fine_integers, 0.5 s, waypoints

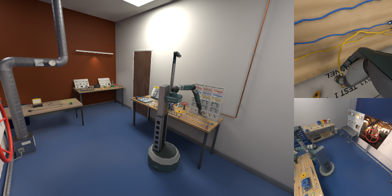R 457 538 867, 78 39 -49, -58 16 -80, 8, tips 16 30 124, 16 63 125, 7 44 68. Base. Camera 627 -1735 1711, -49 82 -28, 85 53 5
45689,53842,86740,-15238,14533,-4137,817,1584,3048,12408,1573,6323,12523,668,4408,6816,0,0,0

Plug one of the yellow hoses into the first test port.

45672,53876,86753,-15242,14529,-4150,0,1534,3695,12412,1597,5457,12535,569,4402,7421,0,0,-1
